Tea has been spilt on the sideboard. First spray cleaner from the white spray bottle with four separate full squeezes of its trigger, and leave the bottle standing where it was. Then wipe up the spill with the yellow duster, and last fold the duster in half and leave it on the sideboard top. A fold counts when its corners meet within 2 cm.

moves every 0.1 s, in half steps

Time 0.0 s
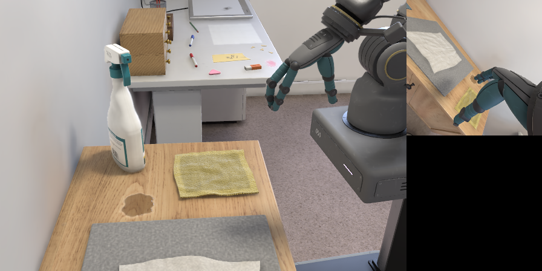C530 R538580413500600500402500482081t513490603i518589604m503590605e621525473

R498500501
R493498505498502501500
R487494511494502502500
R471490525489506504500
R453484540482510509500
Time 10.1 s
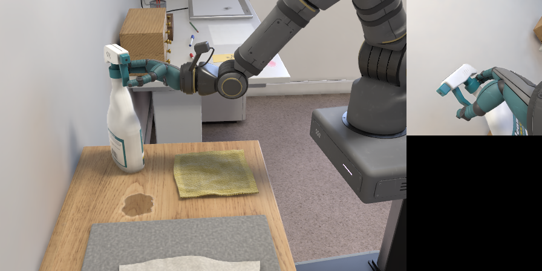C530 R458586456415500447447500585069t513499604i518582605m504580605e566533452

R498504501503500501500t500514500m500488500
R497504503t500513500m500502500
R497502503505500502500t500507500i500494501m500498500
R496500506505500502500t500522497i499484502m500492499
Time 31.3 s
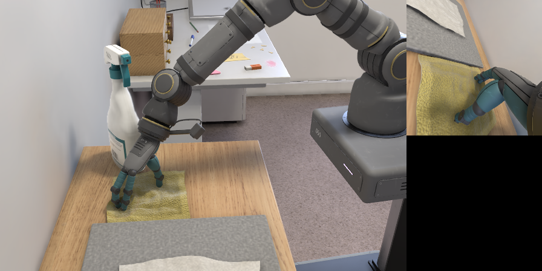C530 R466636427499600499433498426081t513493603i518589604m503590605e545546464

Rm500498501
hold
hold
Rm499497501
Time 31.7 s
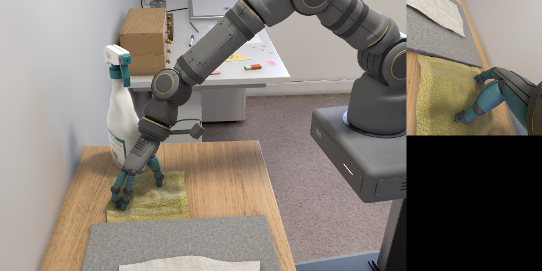C530 R466636427499600499433498426081t513493603i518589604m503590605e545546464

hold
hold
hold
hold
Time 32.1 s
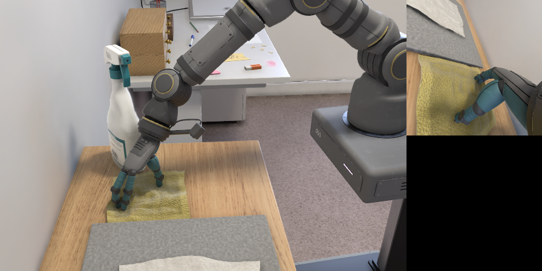C530 R466636427499600499433498426081t513493603i518589604m503590605e545546464

Rm500497502
hold
hold
Rm499497501
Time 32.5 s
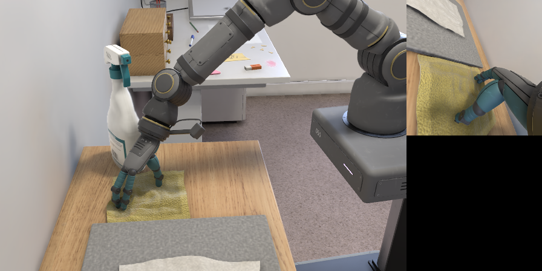C530 R466636427498600498433498426081t513493603i518589604m504590606e545546464

hold
Rt499501500
hold
Rm499497500
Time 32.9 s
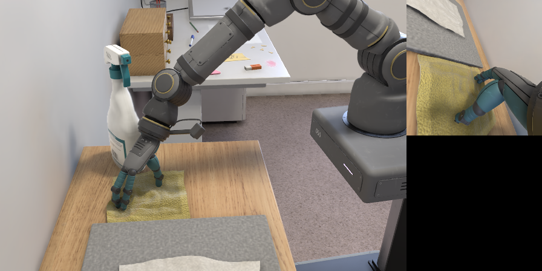C530 R466636427498600498433498426081t513493603i518589604m504590606e545546464

Rt500501500
hold
Rm499496501
hold
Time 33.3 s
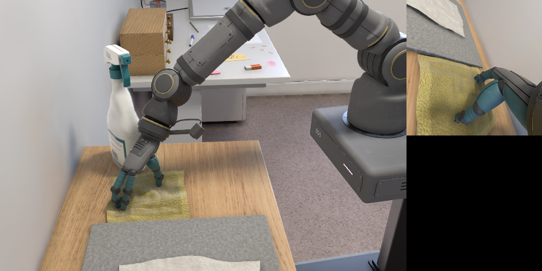C530 R466636427498600499433498426081t513493603i518589604m504590605e545546464

hold
hold
hold
hold
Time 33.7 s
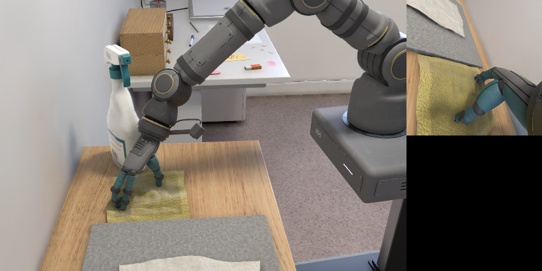C530 R466636427498600499433498426081t513493603i518589604m504590605e545546464

hold
hold
Rt501501500
Rm498496501
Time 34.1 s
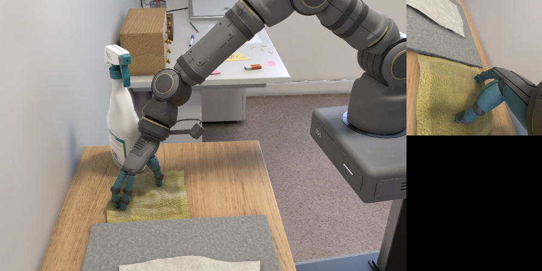C530 R466636427498600499433498426081t513493603i518589604m504590605e545546464

hold
hold
Rm499495501
hold
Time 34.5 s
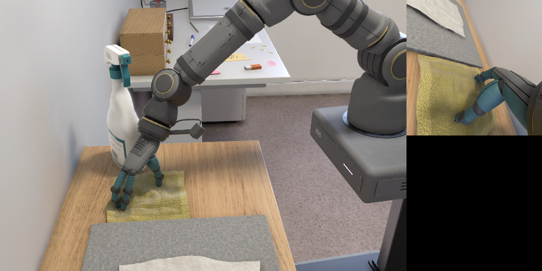C530 R466636427498600499433498426081t513493602i518589604m503590605e545546464

hold
Rt501501501
hold
hold
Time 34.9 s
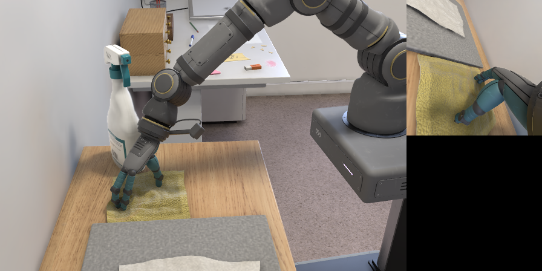C530 R466636427498600499433498426081t513493603i518589604m504590605e545546464

hold
hold
hold
hold
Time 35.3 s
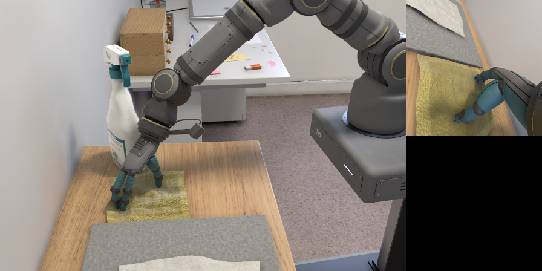C530 R466636427499600499433498426081t513493603i518589604m504590605e545546464

hold
hold
Rt502501500
hold
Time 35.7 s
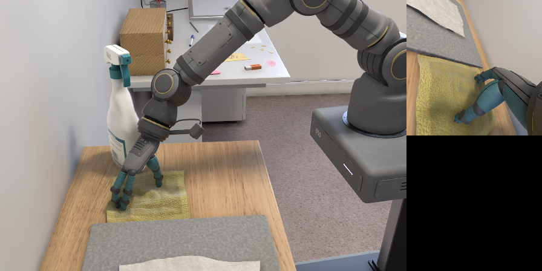C530 R466636427499600499433498426081t513493603i518589604m504590605e545546464

Rm498496502
hold
Rt502502501
hold
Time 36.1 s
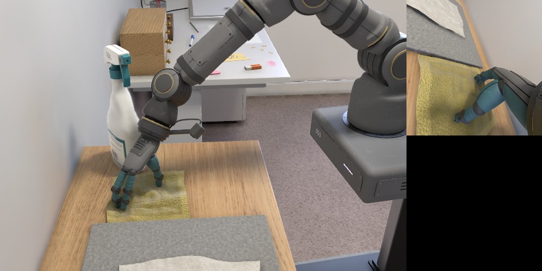C530 R466636427498600498433498426081t513493603i518589604m503590606e545546464

hold
Rt502501500m498496500
hold
hold
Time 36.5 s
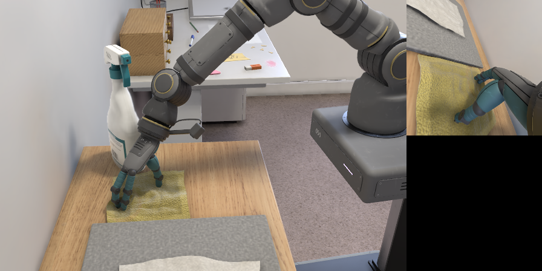C530 R466636427498600499433498426081t513493603i518589604m503590605e545546464

Rm499496501
hold
hold
hold
